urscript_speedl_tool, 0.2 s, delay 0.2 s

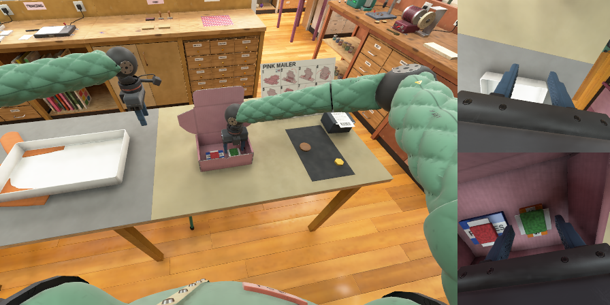R 27 712 604, -1 100 0, 98 1 21, 69. L -323 495 579, 1 100 -4, 19 -4 -98, 50. Base. Head 2 50. Camera 751, 0 77 63, 100 0 0

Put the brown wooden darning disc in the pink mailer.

speedl(in_tool([-0.020, 0.187, -0.164, 0.00, 0.00, 0.00]), a=5) # right
rq_move(94) # right
speedl(in_tool([-0.004, 0.002, -0.001, 0.00, 0.00, 0.00]), a=5) # left
rq_move(139) # left
set_base([0.000, 0.000, 0.00])
set_head([0.00, 0.00])
